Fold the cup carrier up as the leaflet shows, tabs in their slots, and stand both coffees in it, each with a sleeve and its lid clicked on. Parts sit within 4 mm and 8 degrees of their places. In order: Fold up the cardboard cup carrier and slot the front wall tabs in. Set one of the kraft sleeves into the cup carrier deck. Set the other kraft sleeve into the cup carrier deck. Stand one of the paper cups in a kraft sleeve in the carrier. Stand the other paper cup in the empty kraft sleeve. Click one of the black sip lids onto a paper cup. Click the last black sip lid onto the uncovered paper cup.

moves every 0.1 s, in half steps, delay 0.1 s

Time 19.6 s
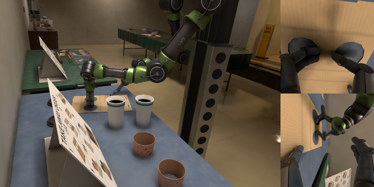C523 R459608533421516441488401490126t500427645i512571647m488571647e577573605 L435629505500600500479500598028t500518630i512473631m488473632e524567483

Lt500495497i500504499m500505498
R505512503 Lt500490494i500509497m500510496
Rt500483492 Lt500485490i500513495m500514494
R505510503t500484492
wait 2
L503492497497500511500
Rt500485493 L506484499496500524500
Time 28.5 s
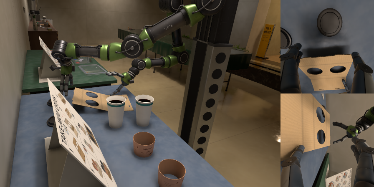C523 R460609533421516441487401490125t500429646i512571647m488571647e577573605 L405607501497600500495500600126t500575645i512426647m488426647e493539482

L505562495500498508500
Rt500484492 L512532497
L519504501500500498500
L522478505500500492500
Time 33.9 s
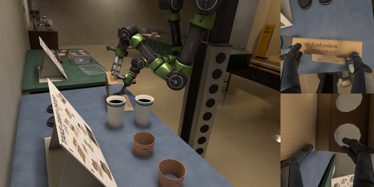C523 R464615534426533441473406480072t500455646i512545647m488544647e576574605 L467582515471593478479516596126t500575646i512426647m488426647e552578487

R500508500510500489500t500505500i500495500m500495500
R500508500510500489500t500511500i500488500m500488500 Lt500496501
R500508498510500489500
R500510498510500489500t500512500i500488500m500488500
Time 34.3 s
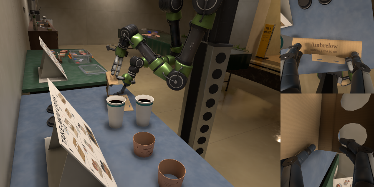C523 R464617534429541443468409475058t500462646i512538647m488537647e573575604 L467582516471593478479516596126t500574646i512426647m488426647e552578488

R497510497509500487500t500506498i500496499m500496499 L503504497498498500500t500497501
R495510495509500487500t500512497i500491498m500491498
R493508496509500487500t500505500i500494500m500495500 Lt500497501
R493508496509500487500t500506501i500492501m500493501 L502504500
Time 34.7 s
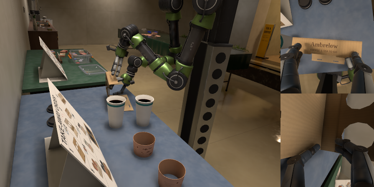C523 R463619534432549445462413470036t500474644i512527646m488527646e569576602 L467582515471593478478515596126t500574646i512426647m488426647e553578487

R493508496510500489500t500503500i500496500m500497500 Lt500497500
R493510496508500492500t500501500i500498500m500498500
R493516496t500503500i500496500m500495500 L504504499
R493518496 L506504499t500498501
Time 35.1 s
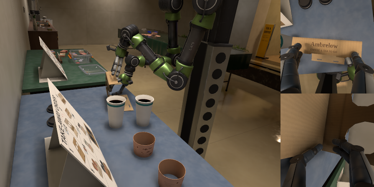C523 R462621533435556448456417466024t500480645i512520646m488521646e565577599 L467582515471593478478515596126t500574645i512426647m488426647e553578487

R495520497 L508506500496500501500
R496518499t500505498i500494498m500496499 L515508502
R498518499t500509497i500490497m500493498 L519510503497498503500
Rt500506498i500492497m500495498 L524514504497498503500t500499501
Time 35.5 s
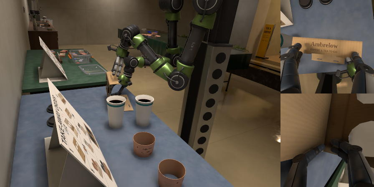C523 R461623533436557449455418465013t500486644i512517647m488515646e563578599 L468582516470593478477516596126t500574645i512426647m488426647e554578487

Rt500492503i500503501m500503501 L526518506497496503500
Rt500487505m500505502 L527522508495496505500
Rt500484505 L524520506
Rt500485505m500506503
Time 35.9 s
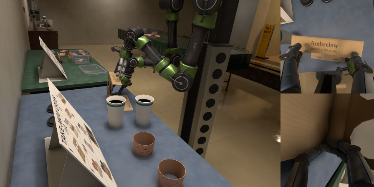C523 R461623533437558449454419464005t500491643i512514646m488511644e563578598 L473584517468592476475516596126t500574646i512426647m488426647e560579486

Rt500485503m500508503
Rt500484504m500510504 Lt500500501
R500500500500500500500t500484503m500511504 L498500500500500500500
Rt500483503m500512504
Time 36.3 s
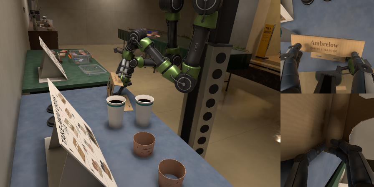C523 R461623533436558449454419464009t500487644i512516646m488510644e563578598 L475585517467591476474516595126t500574646i512426647m488426647e563579485

R500502500t500483503m500513504 Lt500500499
Rt500485503m500514504
Rt500486503m500515505 Lt500501499
Rt500486503m500515505 L500504500
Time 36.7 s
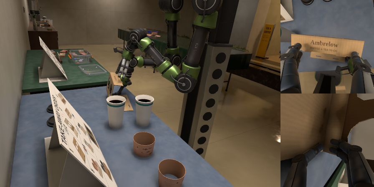C523 R461622533437559450454419463015t500483645i512516646m488512645e562578598 L475585517466591476474515595126t500574646i512426647m488426647e563579485

Rm500515504
hold
Rm500514503 L500506500t500499500
R496512501499500502500 L509516502496500499500
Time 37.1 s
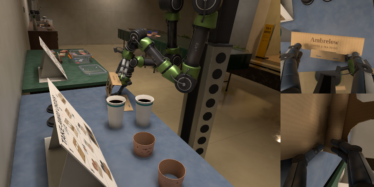C523 R461622533436558449454419464017t500482645i512516646m488516647e563578598 L475585517466591476474515595126t500576645i512426647m488426647e563579485

R494514500495500505500 L519526501494498500500
L523530502494498501500
L519526503t500498501
Rm500508502 L511520501t500497501
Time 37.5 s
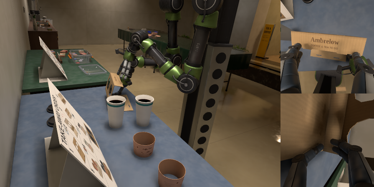C523 R461622533435556449456417465019t500482645i512516646m488520647e563578599 L477587518466591475473516595126t500577644i512426647m488426647e566579483

Rm500507502
Rm500505502
Rm500504501 Lt500496502
Rm500503501
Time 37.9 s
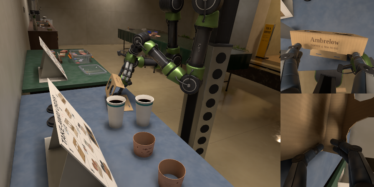C523 R461622533435557449455418465020t500482645i512516646m488522648e563578598 L479589518465590474472516595126t500577644i512426647m488426647e569580482

Rm500502501
Rm500501501 Lt500496502
Rm500500501 Lt500495502
R494516500m500499500 L495506497500504500500
Rt500487503m500498500 L490510494504510501500t500495502
Rm500498499 L485512489509518502500
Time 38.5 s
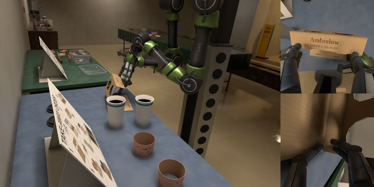C523 R461622533435556449456417465020t500482645i512516646m488521648e563578598 L479589518465590475474516595126t500575645i512426647m488426647e569580482

Rm500497499 L482514488513522501500t500496502
Rm500497499 L483514490511522501500
L485512491508518500500
Rm500498499 L488508493508512500500
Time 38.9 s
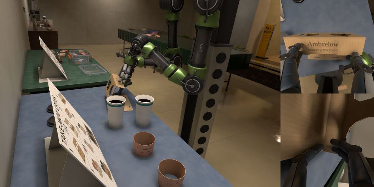C523 R461622533436557449455418465018t500482645i512516646m488518647e563578598 L477591517461591486485508599126t500575645i512426647m488426647e571580481

L492504494508508500500
Rt500488503 L495500495509502502500
L493500496509496502500
L491500496506492500500
